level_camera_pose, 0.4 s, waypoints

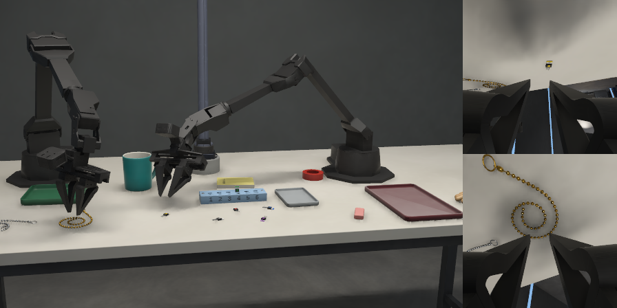R -356 407 1140, -17 98 -13, 88 9 -46, 25. L -160 396 1240, -30 66 -69, 89 -7 -45, 25. Camera 1227, 0 24 97, 100 0 0
R411602535483598487588509454025 L460599560470566431589493455025

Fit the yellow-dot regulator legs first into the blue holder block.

R411602535483598487588510454025 L462608555466568435589500454025
